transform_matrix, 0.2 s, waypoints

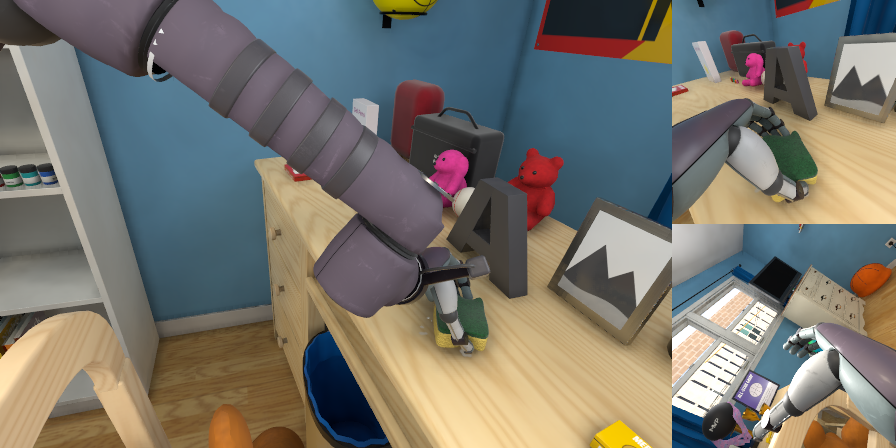R 541 28 995, 55 82 15, 83 -56 1, 114, tips 15 -24 137, 21 109 141, 4 109 141, -13 110 136, -28 111 118. L 666 642 783, 47 30 -83, 31 -94 -17, 71, tips 16 4 140, 21 -81 141, 4 -83 141, -12 -88 136, -28 -77 121. Camera 702 207 1146, -43 76 -49, 86 50 2
right matrix: -0.091 0.830 0.551 0.541 -0.123 -0.558 0.821 0.028 0.988 0.007 0.153 0.995; gripper: 0.114; thumb: 0.015 -0.024 0.137; index: 0.021 0.109 0.141; middle: 0.004 0.109 0.141; ring: -0.013 0.110 0.136; little: -0.028 0.111 0.118
left matrix: 0.829 0.305 0.468 0.666 0.174 -0.937 0.302 0.642 0.531 -0.169 -0.830 0.783; gripper: 0.071; thumb: 0.016 0.004 0.140; index: 0.021 -0.081 0.141; middle: 0.004 -0.083 0.141; ring: -0.012 -0.088 0.136; little: -0.028 -0.077 0.121

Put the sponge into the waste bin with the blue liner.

right matrix: -0.092 0.830 0.551 0.541 -0.124 -0.558 0.820 0.027 0.988 0.007 0.154 0.995
left matrix: 0.829 0.303 0.470 0.668 0.173 -0.938 0.299 0.647 0.532 -0.166 -0.830 0.779; gripper: 0.056; thumb: 0.015 0.001 0.140; index: 0.021 -0.079 0.140; middle: 0.004 -0.080 0.140; ring: -0.012 -0.087 0.136; little: -0.028 -0.078 0.121
